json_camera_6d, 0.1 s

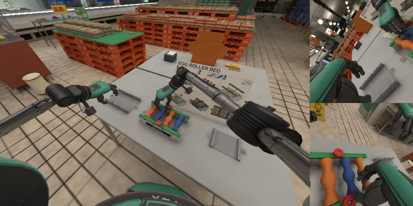R 50 20 622, 1 70 71, -97 18 -17, 23, tips 20 31 123, 23 69 125, 6 69 126, -10 40 66, -21 39 59. L -233 -29 544, -1 34 94, -61 74 -27, 49, tips 15 -15 124, 24 -78 125, 6 -79 125, -10 -41 66, -21 -39 60. Base. Camera 542, -1 -70 -72
{"right": {"position": [0.050, 0.020, 0.622], "rotation": [0.247, 0.687, -0.683, -0.969, 0.184, -0.165], "gripper": 0.023, "thumb": [0.020, 0.031, 0.123], "index": [0.023, 0.069, 0.125], "middle": [0.006, 0.069, 0.126], "ring": [-0.010, 0.040, 0.066], "little": [-0.021, 0.039, 0.059]}, "left": {"position": [-0.233, -0.029, 0.544], "rotation": [0.793, 0.577, -0.195, -0.609, 0.745, -0.273], "gripper": 0.049, "thumb": [0.015, -0.015, 0.124], "index": [0.024, -0.078, 0.125], "middle": [0.006, -0.079, 0.125], "ring": [-0.010, -0.041, 0.066], "little": [-0.021, -0.039, 0.060]}, "base": [0.000, 0.000, 0.000]}

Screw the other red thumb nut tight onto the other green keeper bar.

{"right": {"position": [0.067, 0.011, 0.632], "rotation": [0.248, 0.689, -0.681, -0.969, 0.187, -0.164], "gripper": 0.028, "thumb": [0.012, 0.026, 0.124], "index": [0.023, 0.069, 0.125], "middle": [0.006, 0.069, 0.126], "ring": [-0.010, 0.040, 0.065], "little": [-0.021, 0.039, 0.059]}, "left": {"position": [-0.232, -0.029, 0.545], "rotation": [0.793, 0.577, -0.195, -0.609, 0.745, -0.274], "gripper": 0.049, "thumb": [0.015, -0.015, 0.124], "index": [0.024, -0.077, 0.125], "middle": [0.006, -0.079, 0.125], "ring": [-0.010, -0.041, 0.066], "little": [-0.021, -0.039, 0.059]}, "base": [0.000, 0.000, -0.001]}
